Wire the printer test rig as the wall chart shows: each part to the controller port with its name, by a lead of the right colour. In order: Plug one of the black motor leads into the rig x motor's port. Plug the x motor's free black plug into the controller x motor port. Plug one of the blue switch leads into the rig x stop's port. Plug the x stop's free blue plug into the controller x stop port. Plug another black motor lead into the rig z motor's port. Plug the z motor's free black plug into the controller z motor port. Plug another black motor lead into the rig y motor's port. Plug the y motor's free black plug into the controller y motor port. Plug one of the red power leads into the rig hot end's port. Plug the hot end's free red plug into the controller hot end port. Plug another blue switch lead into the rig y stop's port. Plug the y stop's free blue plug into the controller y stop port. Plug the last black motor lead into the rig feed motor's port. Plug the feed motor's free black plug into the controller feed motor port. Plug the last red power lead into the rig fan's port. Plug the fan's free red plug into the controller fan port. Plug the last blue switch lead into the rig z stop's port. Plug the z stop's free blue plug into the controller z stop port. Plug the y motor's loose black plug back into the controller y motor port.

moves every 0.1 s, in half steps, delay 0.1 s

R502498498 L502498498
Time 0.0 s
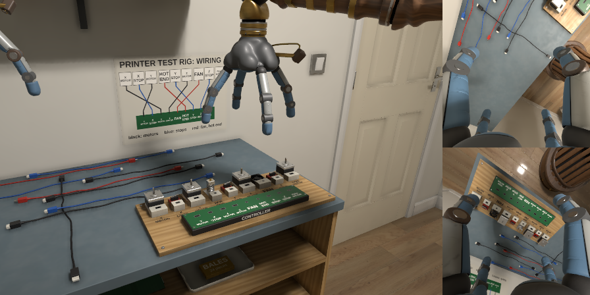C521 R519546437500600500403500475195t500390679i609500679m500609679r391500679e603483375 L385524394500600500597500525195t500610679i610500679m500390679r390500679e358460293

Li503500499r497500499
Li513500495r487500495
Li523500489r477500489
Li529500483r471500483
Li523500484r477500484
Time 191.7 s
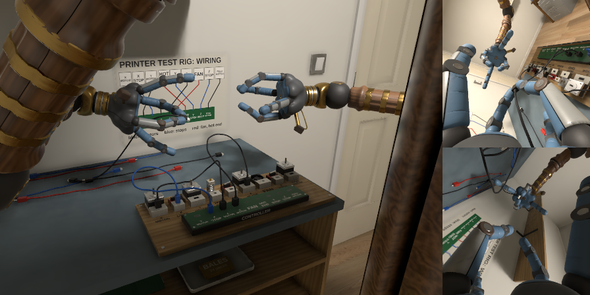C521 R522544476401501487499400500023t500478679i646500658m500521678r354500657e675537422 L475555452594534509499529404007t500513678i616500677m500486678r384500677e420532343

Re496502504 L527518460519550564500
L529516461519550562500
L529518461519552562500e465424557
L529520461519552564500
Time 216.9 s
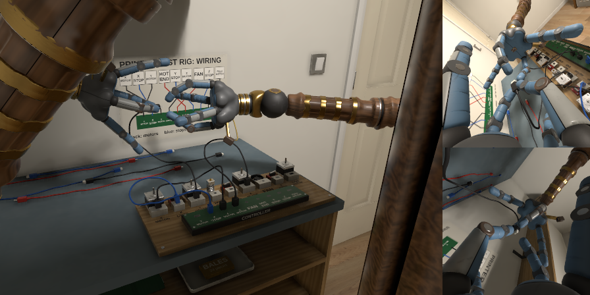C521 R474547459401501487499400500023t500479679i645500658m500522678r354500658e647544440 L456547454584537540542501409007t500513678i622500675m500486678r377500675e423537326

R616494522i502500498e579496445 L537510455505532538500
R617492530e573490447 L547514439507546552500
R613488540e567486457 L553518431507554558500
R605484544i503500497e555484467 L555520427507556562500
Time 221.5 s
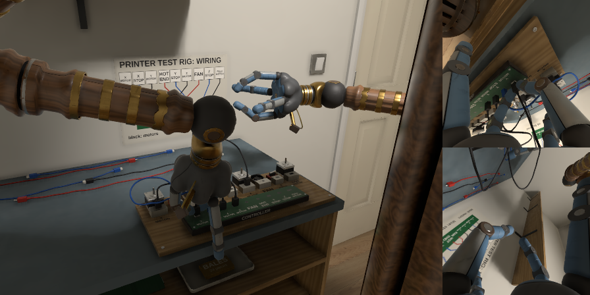C521 R515544472401500486500400500023t500479679i643500660m500522678r354500658e672539424 L487596410486589543411508455007t500513678i622500675m499486678r377500675e402500353

L500514500
L498514500
hold
L500510500
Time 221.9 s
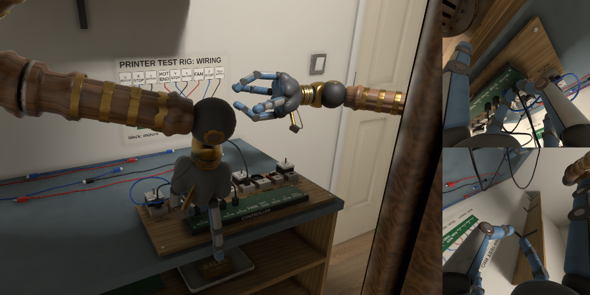C521 R515544472401500486500400500023t500479679i643500660m500522678r354500658e672539424 L487597410486589543411508455007t500513678i622500675m498486678r377500675e402501352

hold
hold
L500512500
L500514500
hold
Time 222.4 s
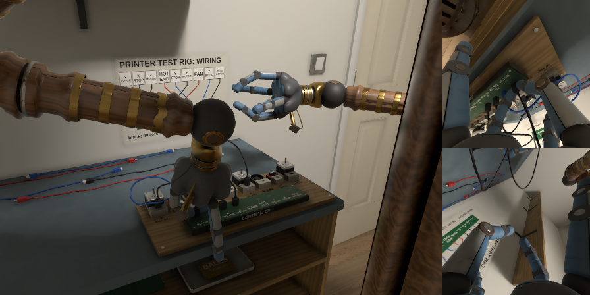C521 R515544472401500486500400500023t500479679i643500660m500522678r354500658e672539424 L487597410487589543411508456007t500513678i622500675m498487678r377500675e402501352

L500512500
hold
L500512500
Lr494500497
L500504500t500477484i506500496m503533475r491500494
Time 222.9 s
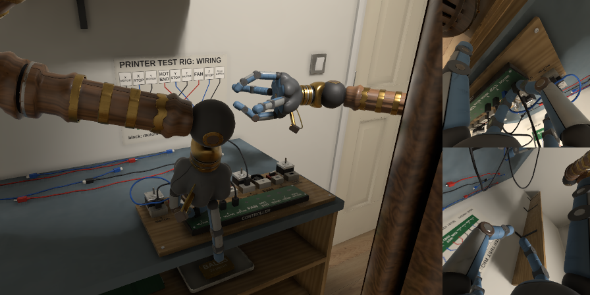C521 R515544472401500486500400500023t500479679i643500660m500522678r354500658e672539424 L487597410487589543411508456007t500513678i622500675m497487678r377500675e402501352

L500496500t500492495i513500492m503513492r485500490
L500496498t500504500i521500485m502497500r482500486
Lt500505501i518500486m502495501
Lt500505501i510500492m502494501r491500492
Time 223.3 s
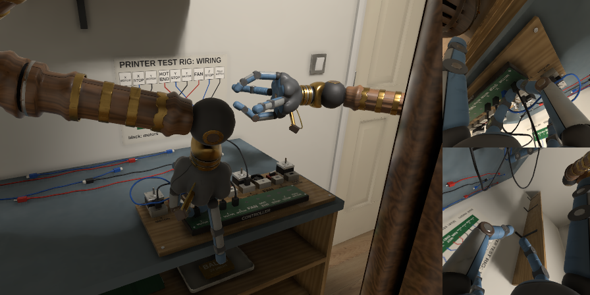C521 R515544473401500486500400500023t500479679i643500660m500522678r354500658e672539424 L487597410487589543411508455010t500515678i634500668m499485678r363500665e402501352

L500498496i506500495
L502496494t500501501m501495502
L504496492t500499500
L508492486
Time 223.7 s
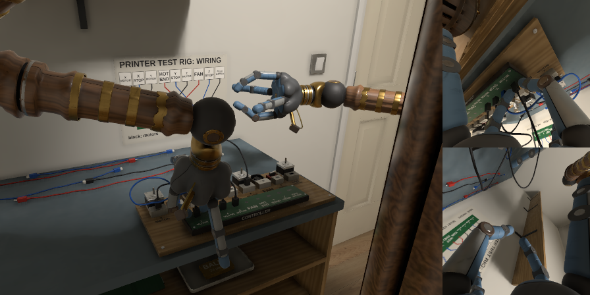C521 R515544473401500486500400500023t500479679i643500660m500522678r354500658e672538424 L487596410486589543411508455019t500520679i646500658m500482678r355500658e402501352

L512486476496500498500
L517470464480500494500m499500500
L521456456464500489500m500502500
L521448460456502487500m500502499e492472510
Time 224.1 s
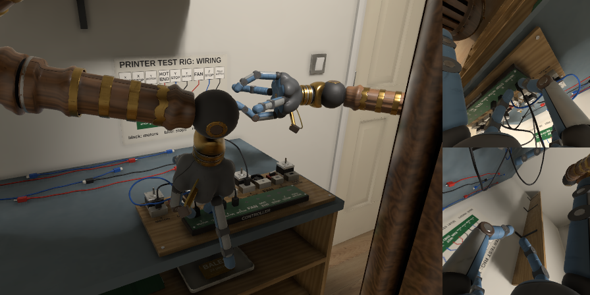C521 R515544472401500486500400500023t500479679i643500660m500522678r354500658e672539424 L490591403489594533411506455020t500519679i646500658m500479680r354500657e401497354

L517446468454502487500e496498490
L515448472456502487500e502518484
L510466482470502491500e504516494
hold
